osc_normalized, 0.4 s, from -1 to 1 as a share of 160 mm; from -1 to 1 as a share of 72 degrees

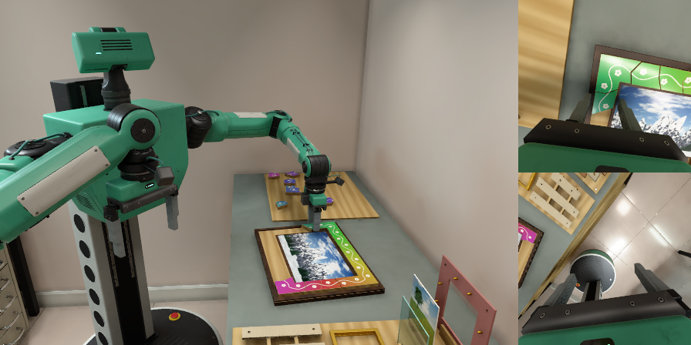R 448 -225 293, 0 -1 -100, 0 -100 1, 110. L 453 422 38, 0 0 -100, 72 -70 0, 51. Base. Camera 981 -581 638, -57 75 -35, 80 60 -1

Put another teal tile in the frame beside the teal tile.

[0.000, 0.000, 0.000, 0.000, 0.000, 0.000, -1.00, -0.123, 0.256, 0.182, 0.001, 0.000, 0.007, 0.07, 0.000, 0.000, 0.000]
